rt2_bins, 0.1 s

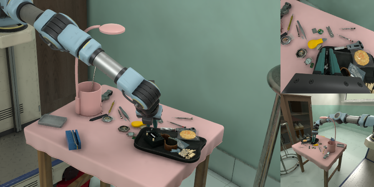R 329 -781 36, 52 35 -78, 55 -83 -1, 13. Camera -632 -1683 825, 63 63 -45, 72 -69 4

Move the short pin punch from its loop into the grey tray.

0 128 128 127 125 132 128 214
